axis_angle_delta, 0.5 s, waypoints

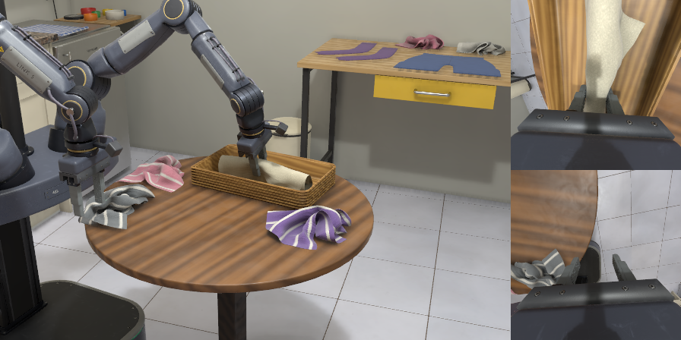R 399 -200 132, 0 0 -100, 5 -100 0, 62. L 556 316 55, 1 31 -95, -4 -95 -31, 34. Camera 1275 -1134 731, -42 82 -39, 89 45 0

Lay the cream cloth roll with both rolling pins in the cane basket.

right position: 0.0 0.0 0.0; rotation: 0.32 -0.94 -0.11 0.3
left position: 0.0 -0.8 -0.2; rotation: -1.00 0.02 0.00 3.9; gripper: 2.4
